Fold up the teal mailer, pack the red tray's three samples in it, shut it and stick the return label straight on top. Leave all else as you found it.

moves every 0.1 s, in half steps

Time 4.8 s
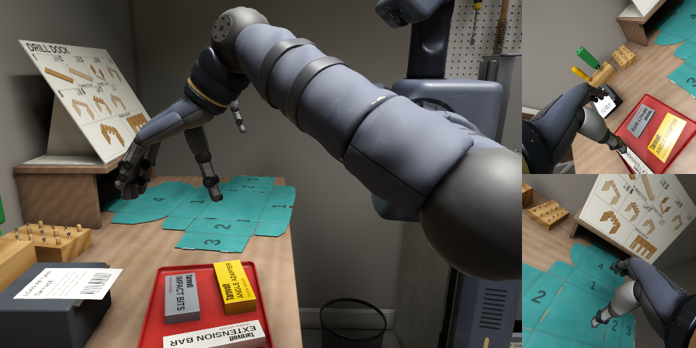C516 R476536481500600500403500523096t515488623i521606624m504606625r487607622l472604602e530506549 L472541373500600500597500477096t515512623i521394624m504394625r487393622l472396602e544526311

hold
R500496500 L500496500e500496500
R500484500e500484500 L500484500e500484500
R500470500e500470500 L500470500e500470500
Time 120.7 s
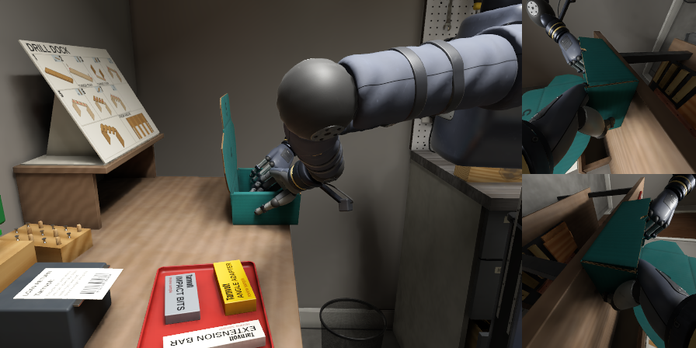C516 R501584513428569510492506401006t512536624i521556624m504557624r487557621l472559609e605537566 L501581456426567504495501400004t511463622i520443623m504443623r487442622l472441609e518510361

L496546502t505486495m500500501
L497548500497498500500t506486496i500504499
L496548499
L496550499498500506500t506486496
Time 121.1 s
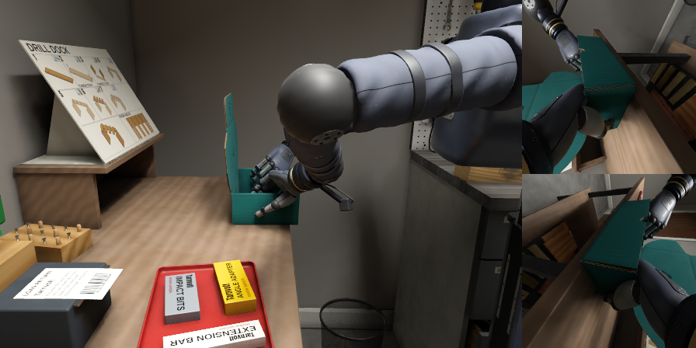C516 R501584513428569510492506401006t512536624i521556624m504557624r487557621l472559609e605537566 L502583456428569503498501400006t510464623i521444623m504443624r487442622l472441609e518511363

L495550496497500508500i500502499e504534508
L494550495
Lt507485495
hold
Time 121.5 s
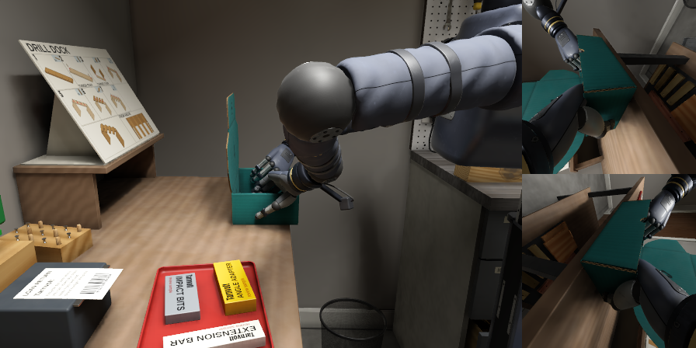C516 R501584513428569510492506401006t512536624i521556624m504557624r487557621l472559609e605537566 L502584457430571502499501400007t510466623i520445623m504443624r487442622l472441609e517511363

hold
R497516500498496506500 L494534495498500513500
R496508502495494506500 L492522497498498513500
R496500502493494507500 L492510497498496513500t506484495i500503499m500501499r500502500l500502500
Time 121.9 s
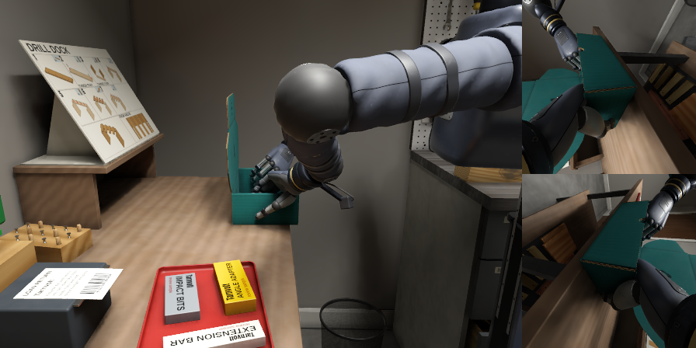C516 R501584513428569508493504400006t513536624i521556624m504557624r487557621l472559609e605537566 L502583456429571500501501400006t511464623i521444623m504442624r487442622l472441609e517511364

R496492502493494507500m501500500 L492498497498496513500
R491486499493494507500t503514495 L485490497t505486496i500505499r500504499
R486482492494496505500t502515495i499495499m500498500 L477484491t504487496i500506498m500503499r501505498
R478484479496502502500t502513496e477502494 L466484483501504506500e505478476
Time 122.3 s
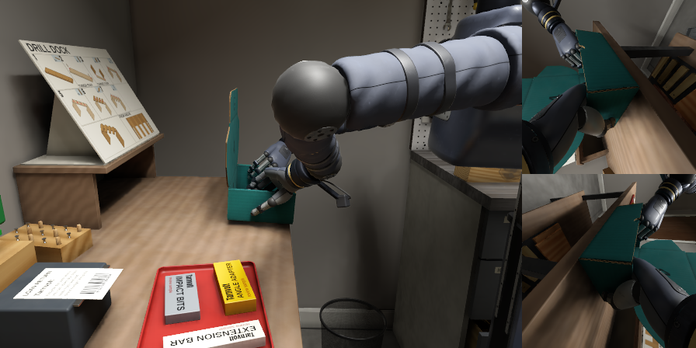C516 R499581513426568504495500400006t513537624i521557625m504558624r487557621l472559609e605537566 L498580455426567498502500400005t512463623i521443624m504442624r487443622l472442609e517510363

R467488471499506502500t501509497i500496499m500498500r501499500e467506488 L453490473500506503500i499506498e503474468
R457494467499508502500t502511496i500495498 L441496469502508501500t503486495r500503499e510480463
R454500464500508500500i500496498 L435502468502510501500e511480461
R454502464500508500500m500499499 L433502466500510500500m500502500e511484468
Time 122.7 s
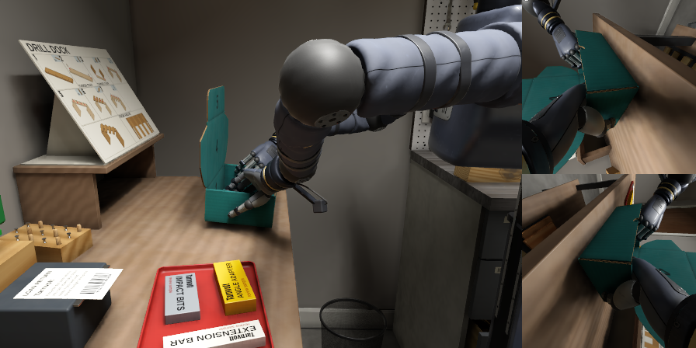C516 R489580505427567509489500401006t513536624i521556625m504557625r488557622l472559609e596540562 L485580448425567503495500400005t512463623i520444624m504443624r487443622l472442609e519505355

R454502464499510502500t501512496i500495498 L435500468501508498500e510488473
R460504466499508502500t501514495m500498499r500498499 L442502471501508498500
R465504470500506500500i499494498 L450506474500508500500
R475510480500506500500 L464512481
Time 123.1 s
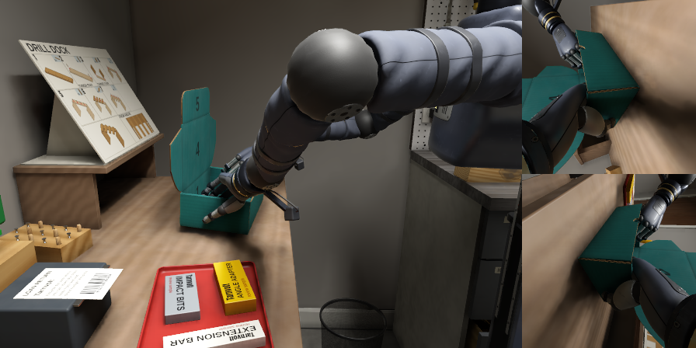C516 R480581499427567513483500402005t513536624i521556624m504557624r488557621l472559609e587545555 L473580442426567508489500401005t512463623i520444624m504443624r487443622l472442609e521502350

R487516488 L480516490500502500500
R494514495t501512496i500495498r500499500 L490512497
R497508498t501510497i500497499m500499500 L496508499
Rt501511497i500496499 L496508499502500501500l501501500
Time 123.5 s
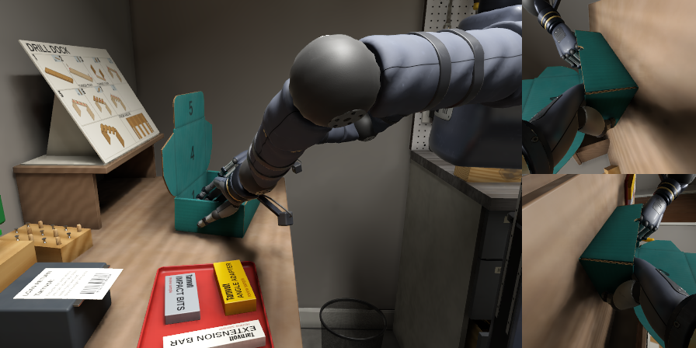C516 R479582498428568514481500402006t513536624i521556624m504557625r488557622l472559609e585546553 L471582441426567508488500401005t512463623i520444624m504443624r487443622l472442609e521504350

R498508499500500503500t501513496i500495498m500498499r500498499
Rt501515495i500494498
R500506497
Ri499495498
Rt500515495
hold
